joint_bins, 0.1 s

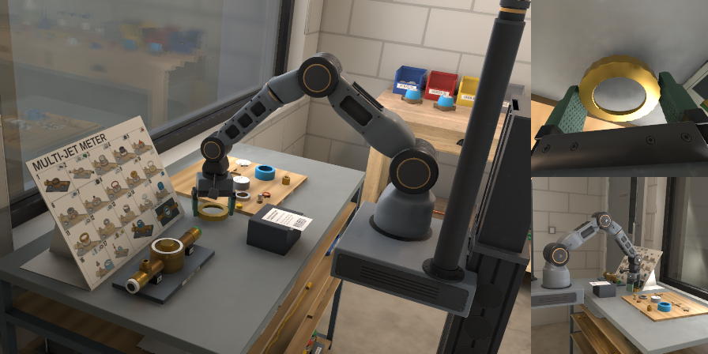R joints -7 48 91 0 41 -120, 562 59 33, 0 0 -100, 80 60 0, 89. Torso joints 523. Base. Camera -25 1240 694, 32 -87 -38, -92 -39 10

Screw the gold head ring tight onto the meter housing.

121 124 128 128 132 134 209 128 128 128 128
